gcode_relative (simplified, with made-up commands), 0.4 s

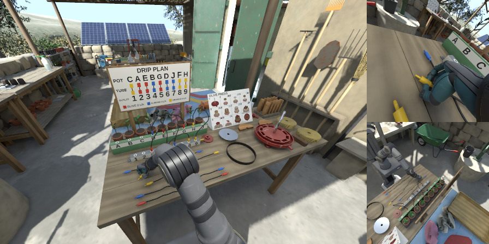R 512 200 836, -11 17 -98, 83 55 0, 1, tips 15 29 89, 17 48 90, 5 37 58. Base. Head -20 34. Camera 23 129 1513, 78 -28 -57, -34 -94 0

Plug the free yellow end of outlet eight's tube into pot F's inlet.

G91 G1 X2.5 Y-14.4 Z43.4 A1.4 B-7.0 C3.3 S0.4
M100 (thumb) 0.0 -4.8 2.8
M100 (index) -0.2 4.7 2.9
M100 (middle) 1.0 0.0 -2.0
